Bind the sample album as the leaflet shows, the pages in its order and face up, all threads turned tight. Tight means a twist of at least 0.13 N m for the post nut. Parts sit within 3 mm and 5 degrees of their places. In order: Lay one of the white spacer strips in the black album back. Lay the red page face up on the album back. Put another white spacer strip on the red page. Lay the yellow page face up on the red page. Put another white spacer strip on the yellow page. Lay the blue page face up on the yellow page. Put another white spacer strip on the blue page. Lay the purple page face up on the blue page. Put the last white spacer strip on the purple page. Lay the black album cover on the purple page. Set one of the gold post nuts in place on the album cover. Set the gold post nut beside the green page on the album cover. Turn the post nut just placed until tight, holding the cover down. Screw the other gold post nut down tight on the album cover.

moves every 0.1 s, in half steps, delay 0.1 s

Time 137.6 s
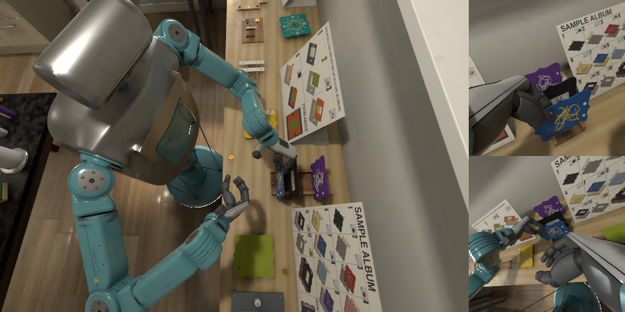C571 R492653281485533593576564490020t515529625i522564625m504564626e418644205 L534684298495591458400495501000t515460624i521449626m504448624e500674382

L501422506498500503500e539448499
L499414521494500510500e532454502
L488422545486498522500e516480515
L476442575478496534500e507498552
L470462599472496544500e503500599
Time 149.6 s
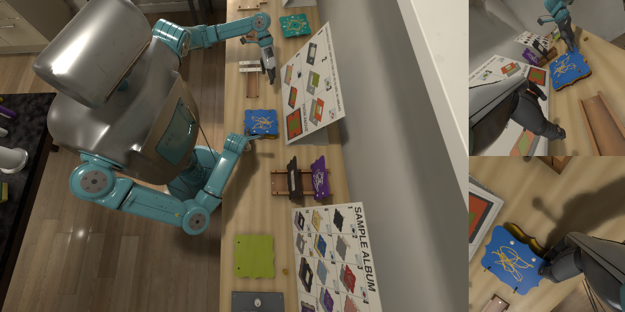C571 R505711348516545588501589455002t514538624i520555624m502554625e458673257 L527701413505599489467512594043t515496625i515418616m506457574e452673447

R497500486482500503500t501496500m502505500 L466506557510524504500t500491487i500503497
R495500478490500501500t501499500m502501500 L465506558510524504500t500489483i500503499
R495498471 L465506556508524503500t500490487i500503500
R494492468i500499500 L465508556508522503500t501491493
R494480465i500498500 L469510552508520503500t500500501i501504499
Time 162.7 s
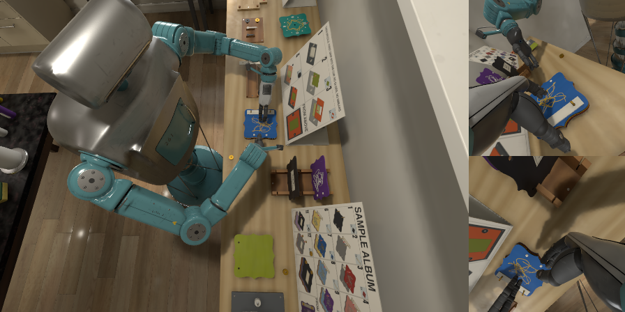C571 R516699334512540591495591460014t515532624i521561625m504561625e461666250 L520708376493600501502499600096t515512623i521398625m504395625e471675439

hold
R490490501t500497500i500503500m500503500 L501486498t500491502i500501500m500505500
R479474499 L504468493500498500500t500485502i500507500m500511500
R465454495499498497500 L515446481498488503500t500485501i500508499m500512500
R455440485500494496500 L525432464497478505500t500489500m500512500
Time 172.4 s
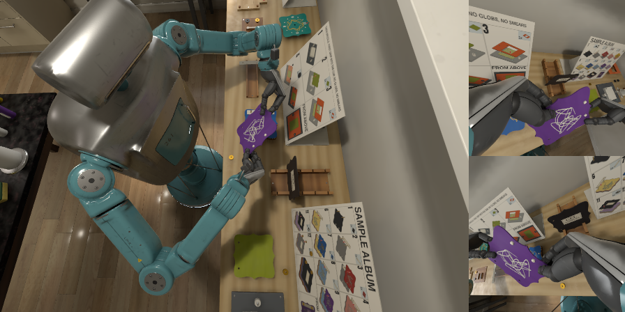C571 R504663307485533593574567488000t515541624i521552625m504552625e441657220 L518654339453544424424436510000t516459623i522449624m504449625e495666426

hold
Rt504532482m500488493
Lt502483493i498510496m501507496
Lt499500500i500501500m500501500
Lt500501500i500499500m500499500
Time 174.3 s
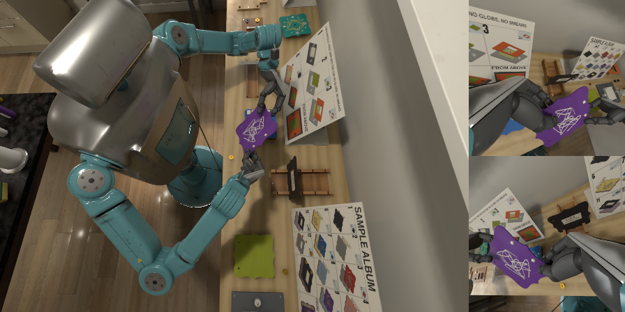C571 R504663307485533593574567488000t516541623i521552625m506552625e441657220 L518654339453544424424436510022t516472624i522435625m504435625e495666426

L514488523
L521484535499502497500
L526484548503506492500
R501502503501502503500 L527496558506514483500
R500506507500504504500 L522516562507526471500
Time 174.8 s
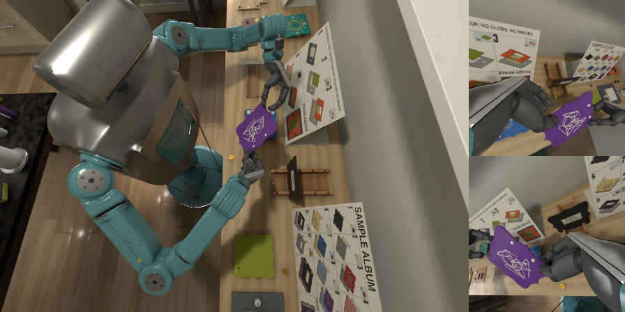C571 R504663307485533593574567488000t516541623i521552625m506552625e441657220 L522651346452546425423437511022t516472624i522435625m504435625e495663430

R499516523501508513500 L519534564510534462500
R500532545504514524500 L516542567512538455500
R503550566506522535500 L514548568512542451500
R502560582508530543500 L512550567513542449500e455512530
R500566590509534549500 L512550567513542449500
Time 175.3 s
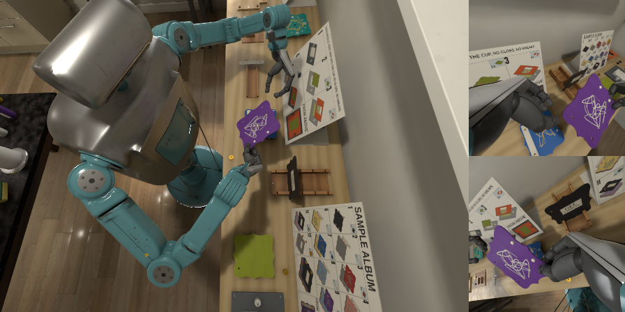C571 R505669316490529595560578483000t516541623i521552625m506552625e446660225 L527660364453569445412465532022t516472624i522435625m504435625e486662441

R500568593508534550500 L511550569513542449500
R501566591507532549500 L511550569515542450500
R500566585508532548500 L511552569515542450500
R501566569507526538500 L509552568515542450500
R499562549504518527500 L508552569513542449500
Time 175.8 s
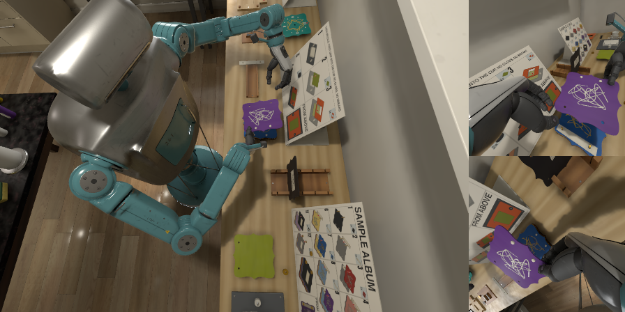C571 R506687339507521598514597478000t516541623i521552625m506552625e454671244 L531675383474592469422499562022t516472624i522435625m504435625e472666446

R499558528502510515500 L507554566513540454500t499505500i499494500m500494500
R501554510 L506558558512538458500
R500546500500502500500 L505562544512530467500
R501532498 L503564528507518478500t500502500
R500518500 L503558514504508490500
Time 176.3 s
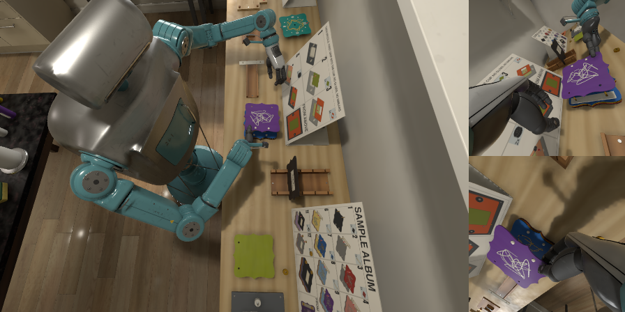C571 R506701347513520597499598480000t516541623i521552625m506552625e452677252 L534690400504599483450516585032t515477624i521430625m504429625e459673446

R500506500 L500544504
L500526500
L500510500501500498500
L500502500
hold
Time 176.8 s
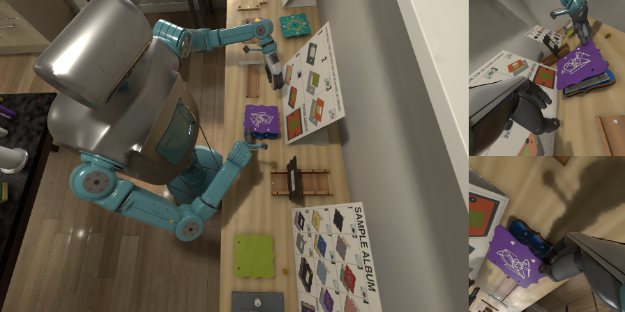C571 R506704347514520597499598480000t516541623i521552625m506552625e451678252 L534700402508599485454517587033t515477624i521429625m504429625e455676444

hold
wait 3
R500504500499500497500
R498508499
R497512501496498495500
R497514501494496494500
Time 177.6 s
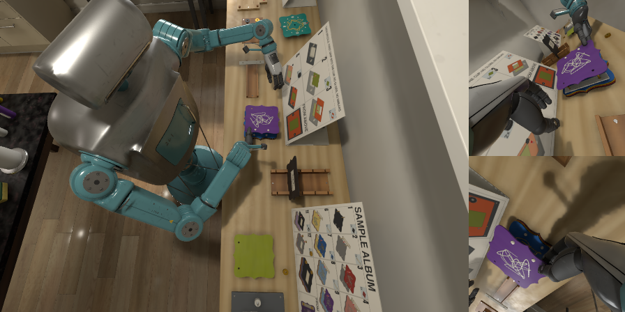C571 R505705346514521597500598479000t516541623i521552625m506552625e451678252 L534700402508599485454517587033t515477624i521429625m504429625e455676444

R499514502492498495500
R499514502490500496500
R499508502490500496500
R499506502493500500500
hold
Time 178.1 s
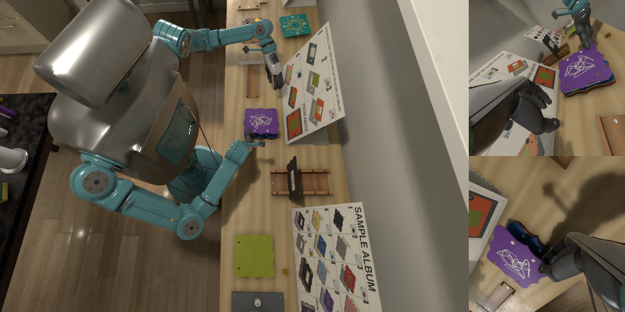C571 R505708347513528595505596472000t516541623i521552625m506552625e452678252 L534700402508599485454517587033t515477624i521429625m504429625e455676444

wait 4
Lt500501501i500498501m500501500
Lt500508502i499490502m500508496
Lt500520502i497478502m501524477
Lt500529499i495474499m502525462
Lt501527497i496476496m502516461
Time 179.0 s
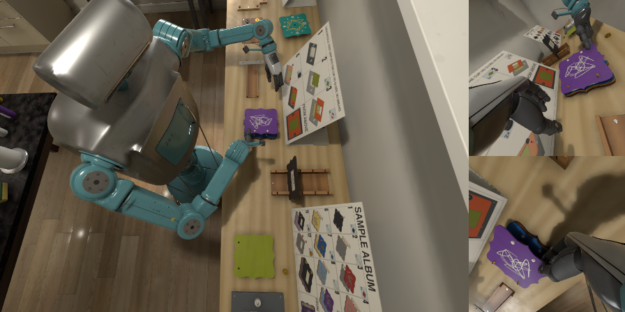C571 R505709347513528595504596471000t516541623i521552625m506552625e452678253 L534700402508599485454517587045t515490627i519413628m505446612e455676444

Lm501505475
Lm500502489
Lt500503499m500501494
Lm500500495
hold
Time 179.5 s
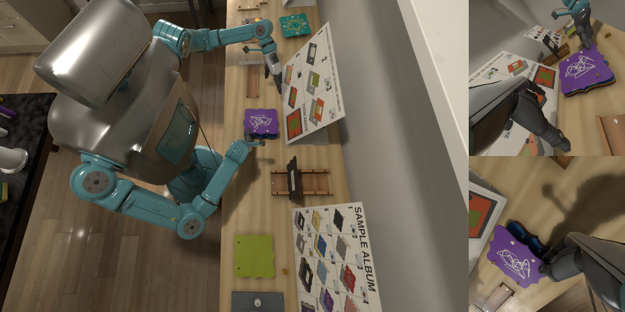C571 R505709347513528595504596471000t516541623i521552625m506552625e452678253 L534700402508598485454517587071t516512623i516395624m506457577e455676444

Rt504531483m499487492
R500500500496500500500t502517493i499488495m499493496 L498500503500502500500t499490502i499512502
R500500500491500499500t500501500i500499500m501500500 L494500513502504501500t499484501i499517498
R501502503483500501500t500499500i500501500m501501500 L489502529503508502500t500485499i500517496
R501504503473502504500t500499500i500501500m501502500 L481504545504512500500t500489495i500512488
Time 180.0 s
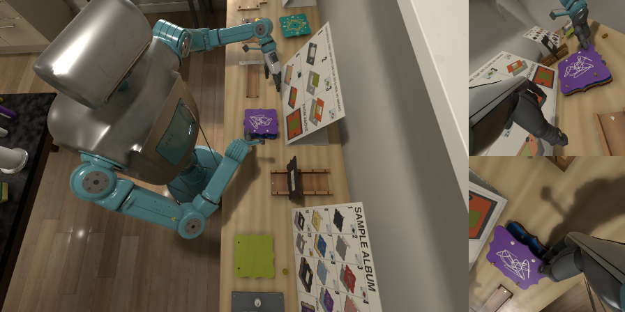C571 R505709347513533594504594467000t516540624i521553626m506553625e453677253 L533700403508599485456516588053t515501625i515409624m506456574e455676445

R499504502468502506500t500499499i500502499m500502499 L474506555504516500500t500491489i501512485
R498504499467502503500t500498500i500502500m501503500 L471506560506520502500t501489484i501511488
R498502492473502502500t500494500i500506499m500506500e518486523 L471506564508520503500t501490487i501510494
R497502482483502501500t499494501i500506500m499505501 L471506564508520503500t501489492i500502499
R494500475492502502500i500504500m498504500 L471506564508520503500t500497497i500503500
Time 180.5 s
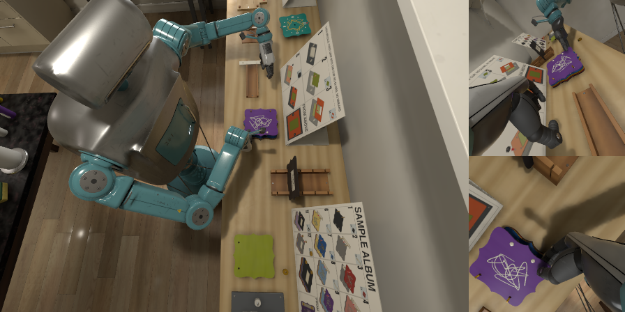C571 R505711345514556582501583444007t516536624i521558625m506558625e460672260 L526701419505599490470511595027t516484608i516427608m506456574e452672449

R494498468 L472506563508518503500t500496499i500502500
R495488466m499501500 L472506563508518503500t500497500
R493472462 L469508563508520503500t500500499
R501460465504500500500 L471508564508520503500t500497499i501505498m500500498
R513456468508500503500 L471506564508520503500t500499500i500500499m500501500e496468521
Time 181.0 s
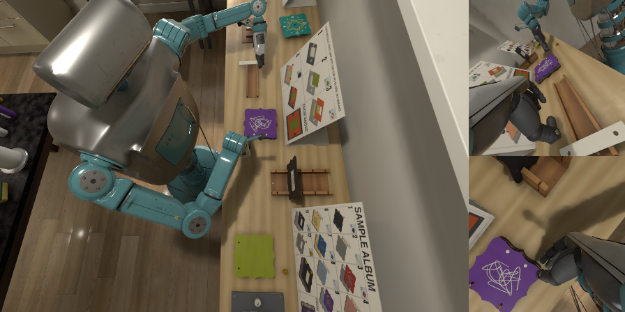C571 R503707336514557581500582442013t515532625i521561625m504561625e459671254 L518703436502600495488505599021t516479606i517429608m506456574e450667453

R532464480516500505500 L473508557508518503500t500499500i500503499m500500499e495464523
R548478492522500507500 L479512548506514502500i500498501m500500501e496472517
R552490500525502506500 L486514534503510502500t501500500i500498501e500486507
R541496502520502506500 L491514518
R523500501512500503500 L496510507502502501500
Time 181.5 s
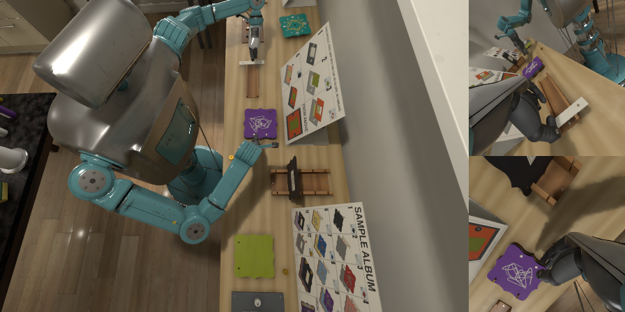C571 R513700334513544589495590456013t515532625i521561625m504561625e459668250 L512706448500600499501501600019t517478606i517430608m506456574e449660457

R510500499 L499504502
hold
hold
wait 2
L500510500
L500520500
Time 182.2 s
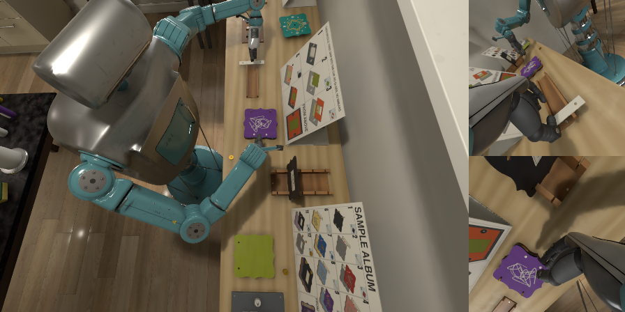C571 R515699334512541591495591460013t515532625i521561625m504561625e460668251 L512707449500600500501500600019t517477606i517429608m506456574e449660457

L500534500
L500542500
L500542500
L500536500t500497500i500503500
L500526500t500495500i500505500
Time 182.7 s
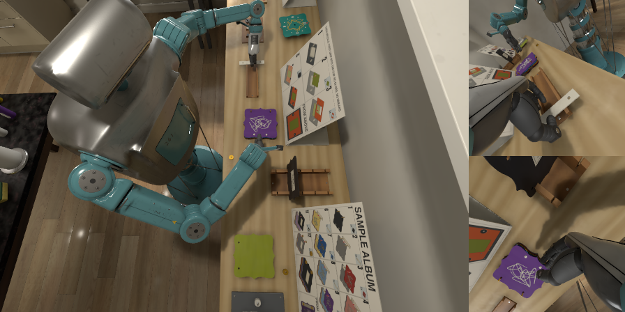C571 R515699334512541591494591460013t515532625i521561625m504561625e460668251 L512716449500600500501501600019t517477606i517429608m506456574e449662455

L500516500
Li500505500
Lt500498500i501505500
L500500500i501505500
Lt500498500i500505500
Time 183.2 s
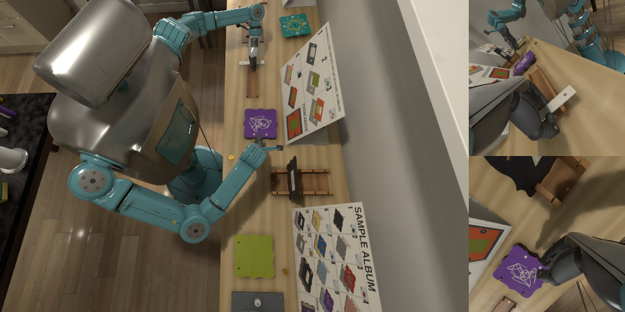C571 R515699334512541591494591460013t515532625i521561625m504561625e460668251 L512719449500600500501500600010t517472606i518436608m506456574e450664454

Lt500497500i500505500
Lt500501500i500501500
Lt500498499i500503498m500500499
Lt501497498i501504497m500500497
Lt501496499i501504498
Lt500496499i501505498m500500497
